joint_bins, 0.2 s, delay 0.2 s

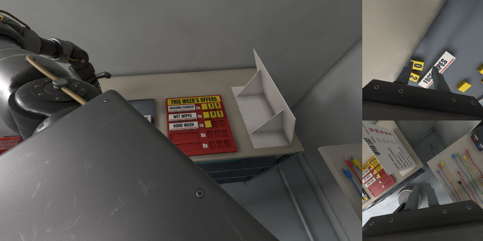R joints -55 147 69 82 -75 26 113, 623 -274 471, 23 19 -96, 47 -88 -6, 20. L joints 64 97 -113 84 -42 8 -120, 190 727 67, 0 -1 -100, -33 -94 1, 48. Torso joints 838. Base. Head 44 58. Camera 99 49 719, 38 37 -85, 70 -72 0

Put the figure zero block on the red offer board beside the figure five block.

128 128 128 128 128 128 128 47 125 125 123 124 137 131 131 111 128 128 128 128 128 128
